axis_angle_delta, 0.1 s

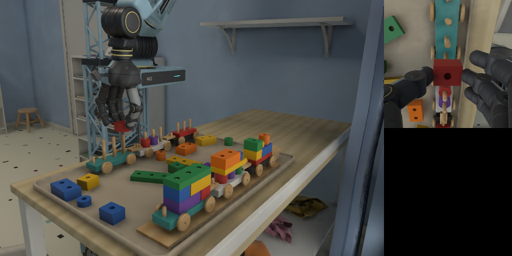R 439 -466 146, -4 0 -100, -100 7 5, 36, tips 0 -31 176, 30 38 178, 0 28 180, -30 38 178. Base. Camera 1096 -1063 357, -54 80 -26, 82 57 2

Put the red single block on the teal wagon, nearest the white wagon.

position: 0.0 0.0 -0.3; rotation: 0.93 0.10 0.35 0.1; gripper: 2.1; thumb: 0.0 1.3 -0.4; index: 0.0 0.1 0.0; middle: 0.0 -1.7 -0.5; ring: 0.0 0.1 0.0
base: 0.0 0.0 0.0
